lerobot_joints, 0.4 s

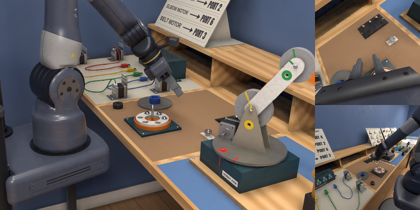R joints -2 11 125 -63 24 -90, 427 -65 104, 52 -34 -79, -55 -84 0, 30. Torso joints 425. Camera -447 -1011 573, 60 71 -38, 77 -63 3
{"j1.pos": -2.2, "j2.pos": 11.1, "j3.pos": 125.0, "j4.pos": -62.8, "j5.pos": 23.6, "j6.pos": -90.1, "grip.pos": 27, "t1.pos": 425.0}

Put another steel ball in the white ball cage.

{"j1.pos": 7.0, "j2.pos": 24.5, "j3.pos": 111.1, "j4.pos": -67.6, "j5.pos": 19.8, "j6.pos": -91.1, "grip.pos": 27, "t1.pos": 425.0}
